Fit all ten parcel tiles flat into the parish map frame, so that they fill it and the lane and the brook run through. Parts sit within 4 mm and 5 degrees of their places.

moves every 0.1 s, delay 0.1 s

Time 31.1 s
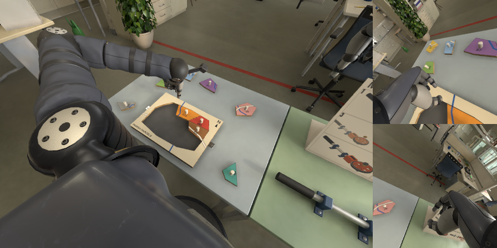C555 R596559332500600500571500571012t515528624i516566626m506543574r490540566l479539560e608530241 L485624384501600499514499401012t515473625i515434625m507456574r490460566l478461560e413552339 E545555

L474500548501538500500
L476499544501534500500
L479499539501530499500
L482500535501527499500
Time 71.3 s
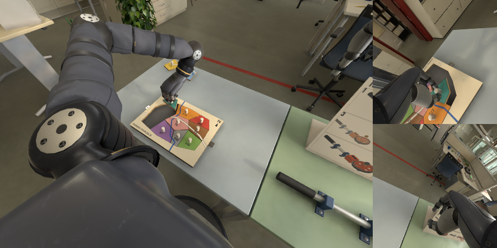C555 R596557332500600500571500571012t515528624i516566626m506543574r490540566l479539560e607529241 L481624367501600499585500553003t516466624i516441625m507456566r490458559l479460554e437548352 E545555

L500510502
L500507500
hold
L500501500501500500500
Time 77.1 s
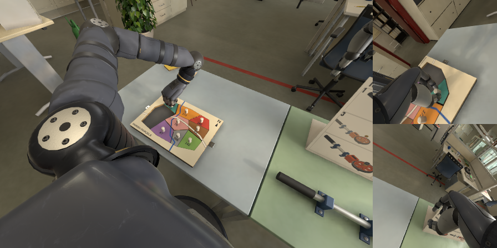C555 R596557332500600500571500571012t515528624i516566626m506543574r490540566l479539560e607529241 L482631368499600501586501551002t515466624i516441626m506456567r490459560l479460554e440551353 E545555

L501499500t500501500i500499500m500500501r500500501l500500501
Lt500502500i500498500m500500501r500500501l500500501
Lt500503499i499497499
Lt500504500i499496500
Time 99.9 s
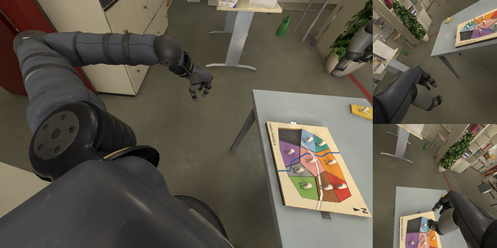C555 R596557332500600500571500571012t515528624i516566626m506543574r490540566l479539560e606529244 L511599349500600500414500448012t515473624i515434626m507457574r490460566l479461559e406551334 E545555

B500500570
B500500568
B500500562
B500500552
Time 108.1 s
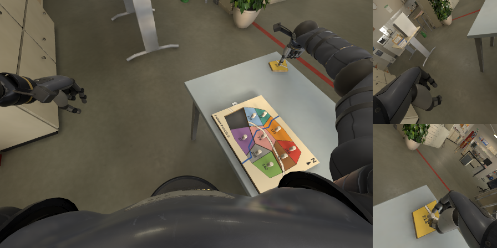C562 R621630408500600500565500576005t515532624i516559626m506544574r490540566l479539560e600564310 L415597316500600500486500401012t515473624i515434626m507457574r490460566l479461559e360549229 E494562

R500502500t500499500i501495500
Rt500503499i500496499m500500499l500500499
Rt500505498i500495498m500500497r500500497l500500498
Rt501507498l501500497
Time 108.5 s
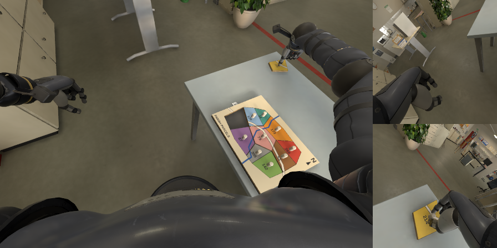C562 R621631408500600500565500576004t515532624i516557625m506544573r490540565l479539559e600565311 L415597316500600500486500401012t515473624i515434626m507457574r490460566l479461559e360549229 E494562

R500499499t501508498i501495498m500500497r500500497
R500495500t501507499m500500497r500500497l501501497
R500489500t501506499i501494499m500500497r500500497
R498482498
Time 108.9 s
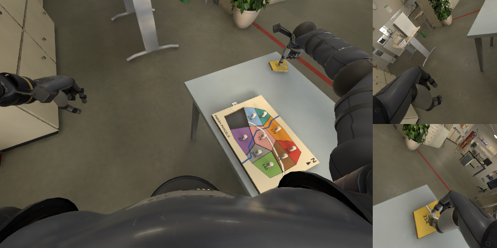C562 R621629408500600500565500576003t515533624i516558625m506544570r490540561l479540555e600564310 L415597316500600500486500401012t515473624i515434626m507457574r490460566l479461559e360549229 E494562

R496477495i501493498m500500497r500501498l500501498
R490476488
R482480478500499500500
R474486467499497500500
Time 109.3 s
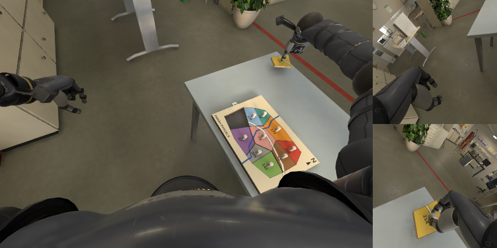C562 R617619403500600501565499576003t515533624i516557626m506544567r490541559l479541554e610559304 L415597316500600500486500401012t515473624i515434626m507457574r490460566l479461559e360549229 E494562

R467491459499497500500
R462495454500497500500
R460498452500497501500
R459501451499497501500
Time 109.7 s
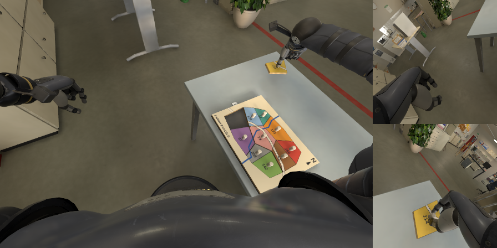C562 R601617384501600501561499579003t516533624i516557626m506544567r490541559l479541553e621556292 L415597316500600500486500401012t515473624i515434626m507457574r490460566l479461559e360549229 E494562

R459501451498496501500
R459501451498496500500
R459501450499497500500
R459501450499497501500
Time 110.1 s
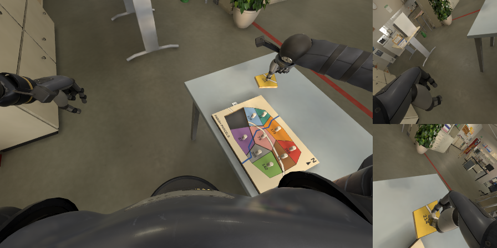C562 R584617363501600501557499582003t516533624i516557626m506544567r490541559l479541553e626556285 L415597316500600500486500401012t515473624i515434626m507457574r490460566l479461559e360549229 E494562

R459501451499497501500
R459501452499497500500e498500504
R459501452499496500500
R461500453499496500500
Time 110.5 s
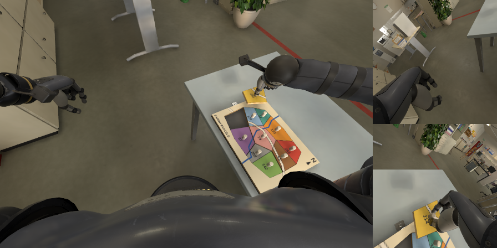C562 R567616343500600501553499585003t516533624i516557626m506544567r490541559l479541553e625556285 L415597316500600500486500401012t515473624i515434626m507457574r490460566l479461559e360549229 E494562

R463502455499497500500
R469505464499498500500
R476509473498498500500
R486511484
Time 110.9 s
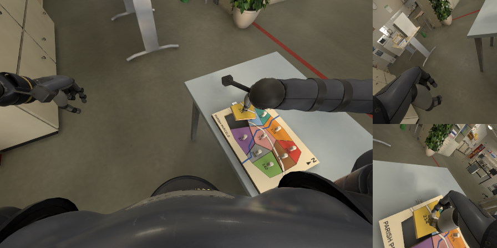C562 R554618327500600501550499587003t516533624i516557626m506544567r490541559l479541553e620560292 L415597316500600500486500401012t515473624i515434626m507457574r490460566l479461559e360549229 E494562

R493513491
R497512496
R499510499
R500506500
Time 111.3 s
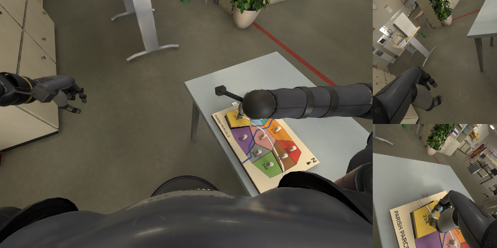C562 R552623324500600500550500587003t516533624i516557626m506544567r490541559l479541553e619563293 L415597316500600500486500401012t515473624i515434626m507457574r490460566l479461559e360549229 E494562

hold
R500501500
hold
hold
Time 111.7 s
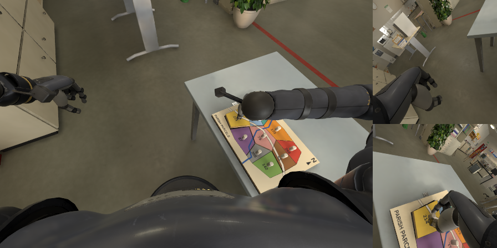C562 R552624324500600500550500587003t516533624i516557626m506544567r490541559l479541553e619563293 L415597316500600500486500401012t515473624i515434626m507457574r490460566l479461559e360549229 E494562

hold
R501500501501497500500
R501501501501495500500
R500502501
R500502501500498500500
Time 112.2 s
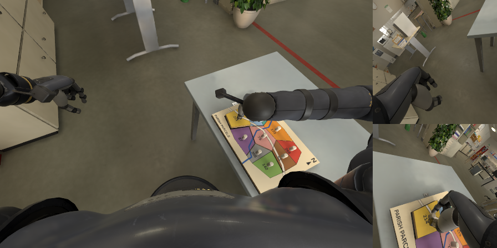C562 R552624325500600500546499589003t516533624i516557626m506544567r490541559l479541553e620563292 L415597316500600500486500401012t515473624i515434626m507457574r490460566l479461559e360549229 E494562

R500502501
R500503500
R500505499
R500505500
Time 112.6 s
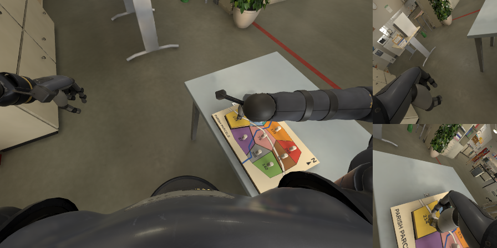C562 R552626325501600500545499589003t516533624i516557626m506544567r490541559l479541553e620564292 L415597316500600500486500401012t515473624i515434626m507457574r490460566l479461559e360549229 E494562

R500505500
R500504500
R499503500
R498502501t501504499i501496499
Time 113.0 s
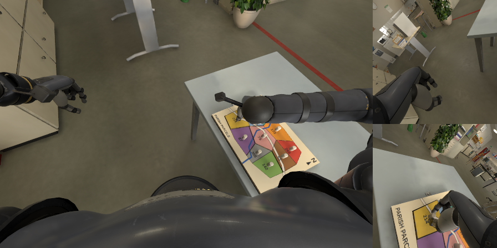C562 R552628325500600500545499589003t516533624i516557626m506544567r490541559l479541553e619565292 L415597316500600500486500401012t515473624i515434626m507457574r490460566l479461559e360549229 E494562

Rt500502500i500499500
R500499500t500499500i500501500
Rt500498500i500502500
Rt500497500i500503500
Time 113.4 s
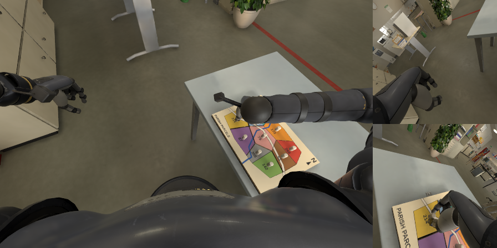C562 R552628325500600500545499589004t516532625i516559626m506544567r490541559l479541553e619565293 L415597316500600500486500401012t515473624i515434626m507457574r490460566l479461559e360549229 E494562

Rt500496500i499504500
Rt500496500i499507500m500500502r500500502l500499502
Rt500498500m500501504r500499505l500499504
hold
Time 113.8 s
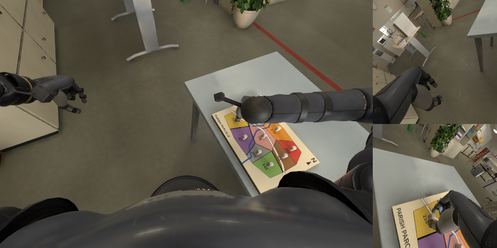C562 R552628325500600500545499589011t515527625i515564626m507544568r490541560l479540554e619565293 L415597316500600500486500401012t515473624i515434626m507457574r490460566l479461559e360549229 E494562

R500499500m500501503r500499504l500499504
R500495500m500500502l500500502
R500491500m500500502r500500502
R500486501l500500501
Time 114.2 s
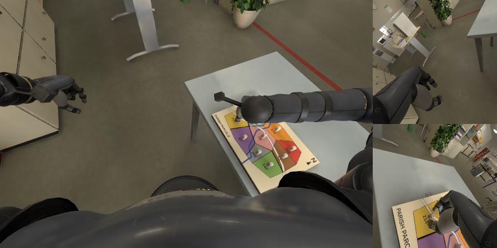C562 R552627325501600500545499589013t515527625i515567626m507545571r490540565l478539559e619564292 L415597316500600500486500401012t515473624i515434626m507457574r490460566l479461559e360549229 E494562

R500482502500499500500t500497500i500503500m500500502
R500484504t500488500i500511500
R500482505500498500500t500486500i500513500m500499501
R500459507m500499501
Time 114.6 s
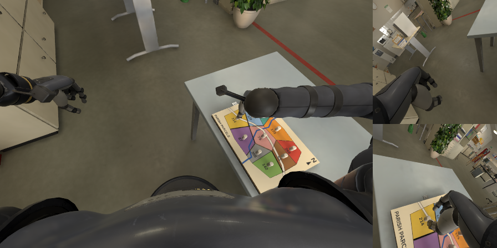C562 R552620326501600500544499590022t515521625i515573626m507545574r490540566l478539560e620561292 L415597316500600500486500401012t515473624i515434626m507457574r490460566l479461559e360549229 E494562

R499437507500498500500e504469501
R499446507499498500500
R499469506499498500500
R500487505
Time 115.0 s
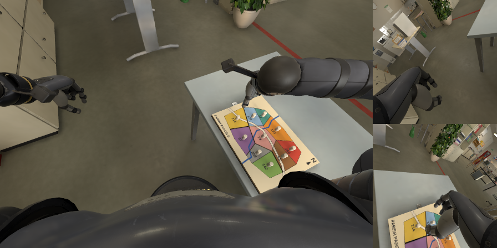C562 R552599329500600500541500591033t515513625i515580626m507544574r490540566l478539560e621551293 L415597316500600500486500401012t515473624i515434626m507457574r490460566l479461559e360549229 E494562

R501494503500499500500
hold
R500499500
hold
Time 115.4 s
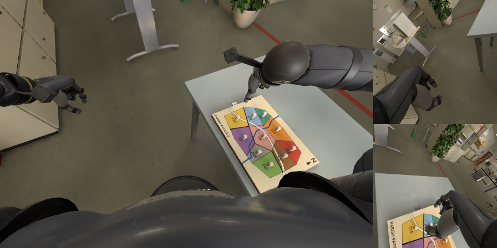C562 R552597330500600500540500592033t515513625i515580626m507544574r490540566l478539560e621550292 L415597316500600500486500401012t515473624i515434626m507457574r490460566l479461559e360549229 E494562

hold
hold
hold
hold
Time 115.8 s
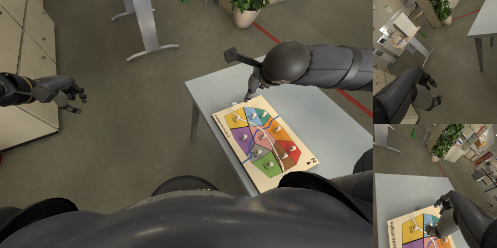C562 R552597330500600500540500592033t515513625i515580626m507544574r490540566l478539560e621550292 L415597316500600500486500401012t515473624i515434626m507457574r490460566l479461559e360549229 E494562

hold
hold
hold
hold
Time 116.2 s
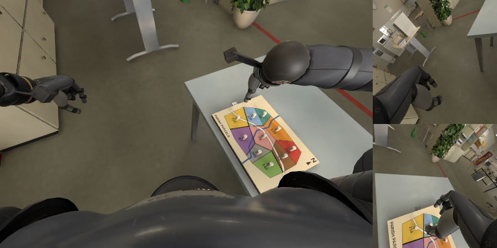C562 R552597330500600500540500592033t515513625i515580626m507544574r490540566l478539560e621550292 L415597316500600500486500401012t515473624i515434626m507457574r490460566l479461559e360549229 E494562

done
